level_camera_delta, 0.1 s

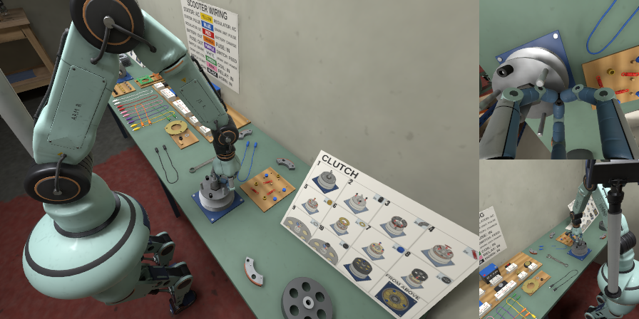R -52 651 491, -1 100 0, 98 0 -21, 7, tips 0 -11 132, 10 5 132, -11 6 132. Base. Camera 736, -1 73 68, 100 2 0

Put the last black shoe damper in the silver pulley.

R500500500500500500499t500499500i501500500m499500500 B500500500
